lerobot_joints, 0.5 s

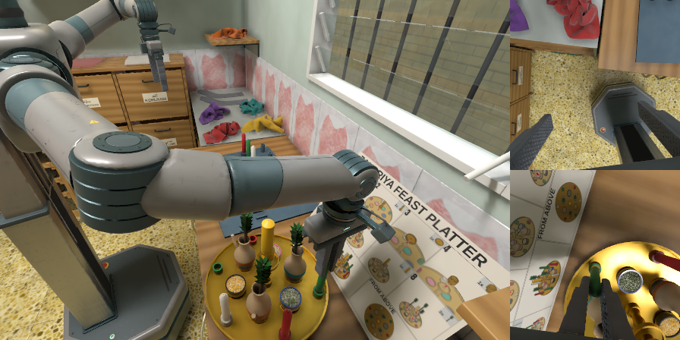R joints 83 78 -96 71 -87 78 -92, 517 -724 124, 0 0 -100, -100 8 0, 17. L joints 113 47 -96 135 -71 87 -93, 415 195 326, 0 0 -100, 0 -100 0, 128. Torso joints 806. Base. Camera 204 -938 633, 42 70 -57, 86 -51 0
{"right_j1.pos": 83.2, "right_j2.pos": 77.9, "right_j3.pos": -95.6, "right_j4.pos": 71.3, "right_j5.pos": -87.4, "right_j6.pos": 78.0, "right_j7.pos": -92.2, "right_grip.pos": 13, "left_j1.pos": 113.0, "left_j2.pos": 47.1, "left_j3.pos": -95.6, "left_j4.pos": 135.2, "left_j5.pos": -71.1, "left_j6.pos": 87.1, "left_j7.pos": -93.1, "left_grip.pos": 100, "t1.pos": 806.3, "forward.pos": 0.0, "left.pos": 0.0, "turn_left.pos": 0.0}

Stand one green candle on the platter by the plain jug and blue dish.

{"right_j1.pos": 80.8, "right_j2.pos": 77.1, "right_j3.pos": -96.1, "right_j4.pos": 70.1, "right_j5.pos": -86.8, "right_j6.pos": 75.1, "right_j7.pos": -92.6, "right_grip.pos": 0, "left_j1.pos": 113.0, "left_j2.pos": 47.1, "left_j3.pos": -95.6, "left_j4.pos": 135.2, "left_j5.pos": -71.1, "left_j6.pos": 87.1, "left_j7.pos": -93.1, "left_grip.pos": 100, "t1.pos": 806.4, "forward.pos": 0.2, "left.pos": 0.1, "turn_left.pos": 0.0}
